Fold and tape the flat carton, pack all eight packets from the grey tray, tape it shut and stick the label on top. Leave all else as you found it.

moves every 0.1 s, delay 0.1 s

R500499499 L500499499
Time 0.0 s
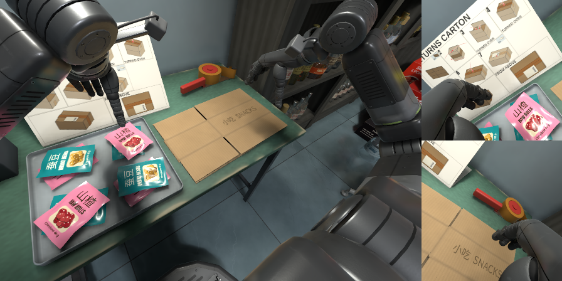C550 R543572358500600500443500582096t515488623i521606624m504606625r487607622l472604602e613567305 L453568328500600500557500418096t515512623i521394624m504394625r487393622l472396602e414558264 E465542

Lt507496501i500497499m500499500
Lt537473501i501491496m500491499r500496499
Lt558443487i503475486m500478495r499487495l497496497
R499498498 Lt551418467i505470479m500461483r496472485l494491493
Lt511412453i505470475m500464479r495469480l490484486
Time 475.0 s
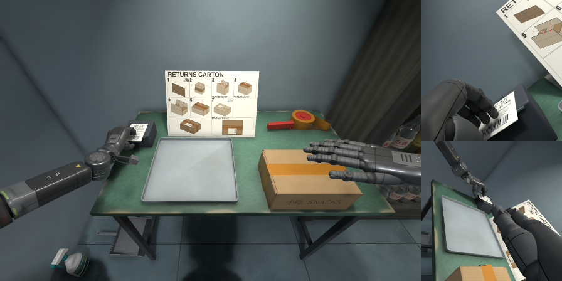C544 R572588306471594518420466549029t555604575i527643597m504654602r482645598l460623585e636544217 L417632389501577564499564423034t515477624i521429625m504429626r488428621l472426609e380584275 E503541

Lt500495500i500505500m500506500r500504500l500505500
hold
Li500505500m500506500r500504500l500505500
Lt500496500i500505500m500506500r500504500l500505500
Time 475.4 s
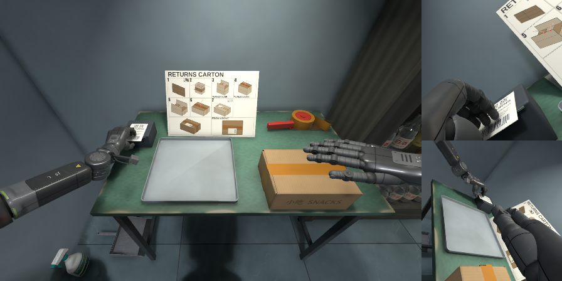C544 R572588306471594518420466549029t555604575i527643597m504654602r482645598l460623585e636544217 L417632389501577564499564423027t515474624i521432625m504433626r488431621l472429609e380584275 E503541

Lt500497500i500505500m500506500r500504500l500505500
Lt500497500i500505500m500501499r500504500l500505500
Lt500497500i500505500m500500499r500504500l500505500
Lt500496500i500505500r500504500l500505500
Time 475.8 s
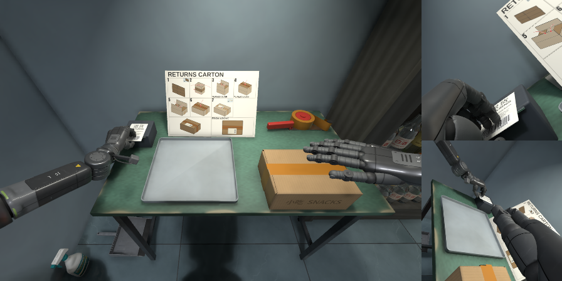C544 R572588306471594518420466549029t555604575i527643597m504654602r482645598l460623585e636544217 L417631390501577564499564423018t515470624i521438626m504436626r488436621l472436609e380584275 E503541

Li500501500r500504500l500505500
Lt500496500r500504500l500505500
Lt500496500i500500499r500504500l500505500
Lt500496500r500504500l500505500
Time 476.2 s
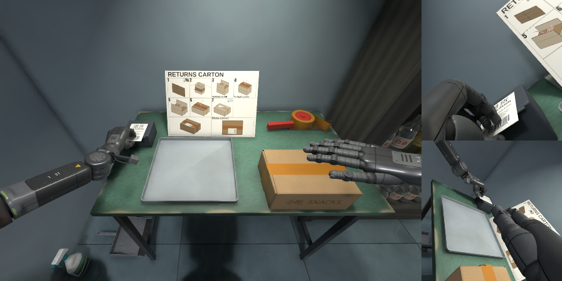C544 R572588306471594518420466549029t555604575i527643597m504654602r482645598l460623585e636544218 L417631389501577564499564423014t515466624i521439626m504436625r488440621l472441609e380584275 E503541

Lt500496500r500504500l500504500
Lt500495500r500499500
Lt500492497i500504499m500502499r500502499l500495500
hold
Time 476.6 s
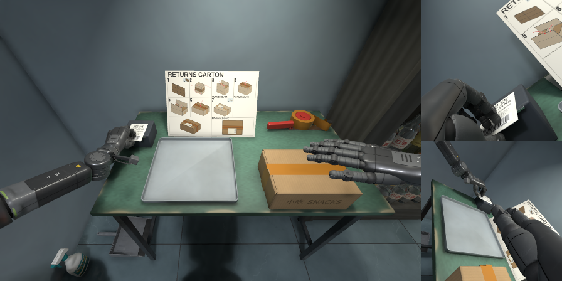C544 R572588306471594518420466549029t555604575i527643597m504654602r482645598l460623585e636544218 L417631389501577564499564423013t515465625i521439625m504436625r487442622l472446609e380584276 E503541

Lt500492497i500506499m500503499r500502499l500497500
Li500505499r500501500
hold
hold
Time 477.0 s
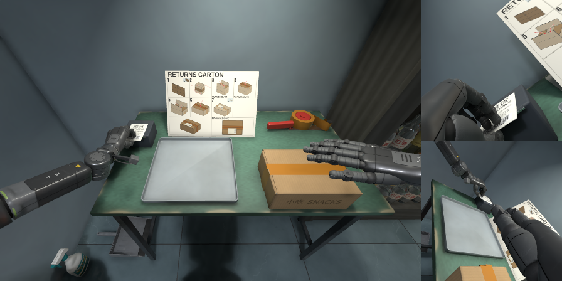C544 R572588306471594518420466549029t555604575i527643597m504654602r482645598l460623585e636544218 L417631389501576564499564424008t515461623i521440626m504438625r487442621l473442609e380584276 E503541

Lm500502500r500501499
Lt501494498i500506498r500502499
Lt501493498
Lt501492497i500507498m500503499r500501500
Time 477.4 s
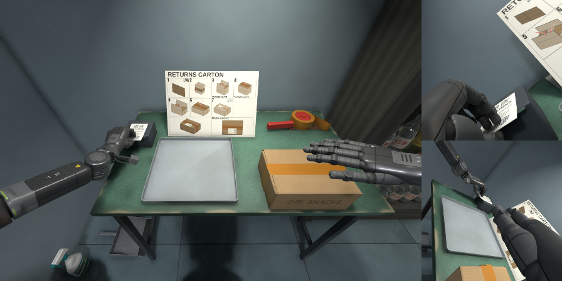C544 R572588306471594518420466549029t555604575i527643597m504654602r482645598l460623585e636544218 L417631389501576565499565424007t515461623i521440625m504438625r487442621l473443609e380584276 E503541

Lt501491497i499507498
Lt501490497
Lt501490497i499508497m500504499
Lt501490497i500509497r501502499
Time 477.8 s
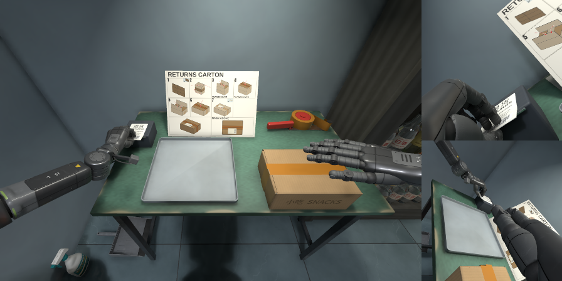C544 R572588306471594518420466549029t555604575i527643597m504654602r482645598l460623585e636544218 L417631390501576565499565424005t515459623i521440625m504438625r487442621l473443609e380584276 E503541

Lt501489496
Li500510497m500505498
Lt502488495i499511496
Li499512496
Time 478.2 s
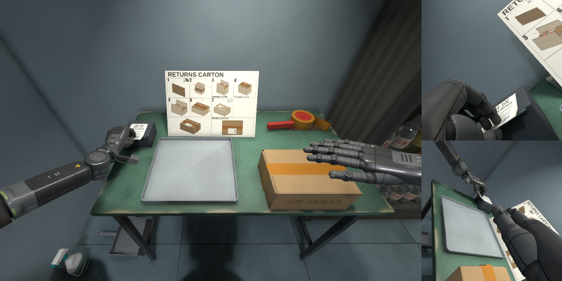C544 R572588306471594518420466549029t555604575i527643597m504654602r482645598l460623585e636544218 L416631390501576565499565424002t515457622i521441625m504439625r488443621l473443609e379583276 E503541

Lt502488495m501506498
Lt502487495i499513495
hold
L500504497t501486494i499514494m500506497r500502499
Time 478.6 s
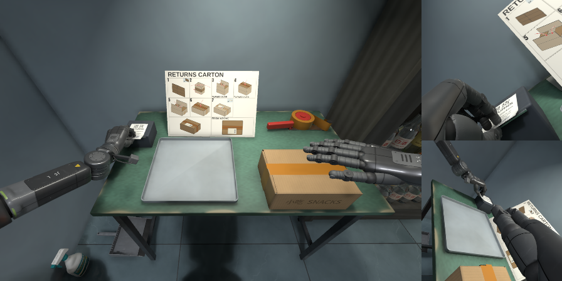C544 R572588306471594518420466549029t555604575i527643597m504654602r482645598l460623585e636544218 L416630390501576565499565424001t516456622i521441625m504439625r488443621l473443609e379583276 E503541

L500501492t502485493r500503499
L500497487499500500500i499515494m500507497
L500492482t502485493i499517493m500508496
L500487478501500500500t502484493i499518493m501508497r500504499
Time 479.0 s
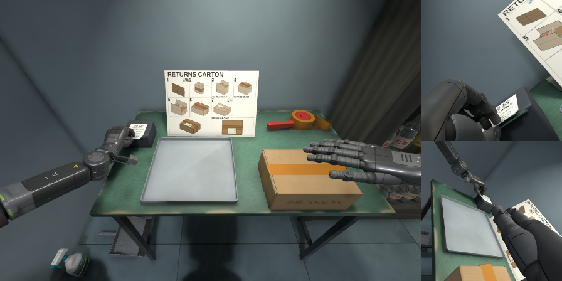C544 R572588306471594518420466549029t555604575i527643597m504654602r482645598l460623585e636544216 L416630387501576565499565424000t516454622i521440625m504439624r488442621l473443609e378583273 E503541

L499481479503500500500t503479490i499514495m500504499r500502500
L499478483505500499500t503479489i499513495m500504499r500501500
L499475486506500499500i499514494m500506497r500501500l500501500e489487487
L500474486506500500500i500516494m500507497
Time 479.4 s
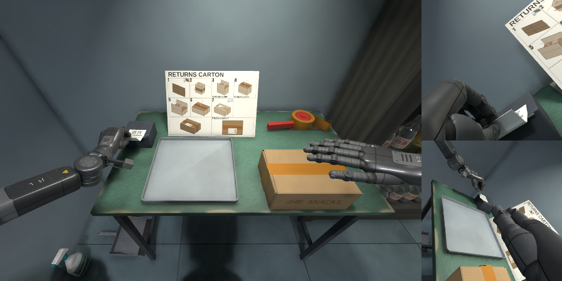C544 R572588306471594518420466549029t555604575i527643597m504654602r482645598l460623585e636544218 L416623381501573568499568427000t515452621i520443625m504441624r488445621l473443609e374579269 E503541

L500469486507500500500
L500466485508500500500
L499462485510500500500
L499458486511500500500
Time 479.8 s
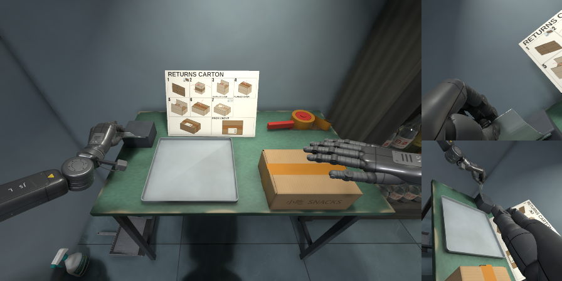C544 R572588306471594518420466549029t555604575i527643597m504654602r482645598l460623585e636544217 L416611374501566575499575434000t515452621i521443625m504442624r488446620l473443609e370574263 E503541

L500455487512500500500
L500462490510500499500
L500479495t503481490i499516493m501508497r500501500l500501500
L500494499
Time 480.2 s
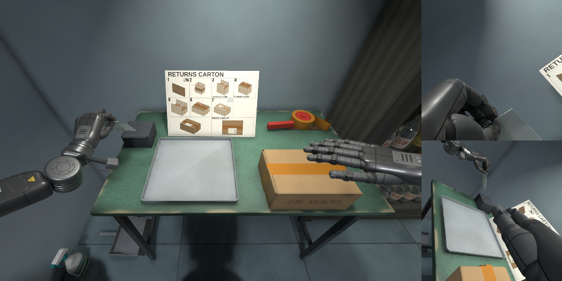C544 R572588306471594518420466549029t555604575i527643597m504654602r482645598l460623585e636544218 L416593369501554584500584446000t515452621i521443625m504442624r488446620l473443609e367569257 E503541

hold
hold
hold
hold
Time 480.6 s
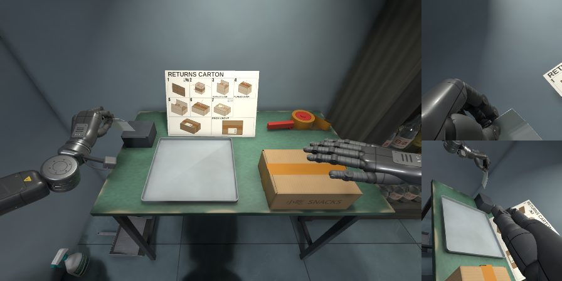C544 R572588306471594518420466549029t555604575i527643597m504654602r482645598l460623585e636544217 L416592369501553585500585447000t516452621i522444625m504442624r488447620l473444609e367568257 E503541

L500501501
hold
hold
hold
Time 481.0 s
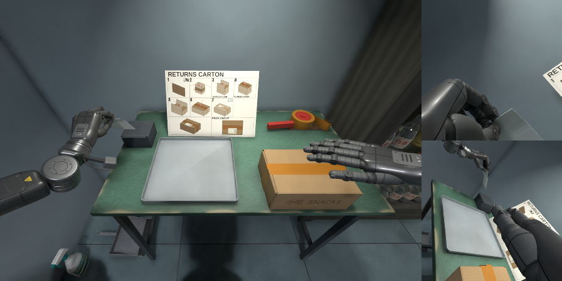C544 R572588306471594518420466549029t555604575i527643597m504654602r482645598l460623585e636544218 L416592369501553585500585447000t516452621i522444625m504442624r488447620l473444609e367569257 E503541

hold
hold
hold
hold
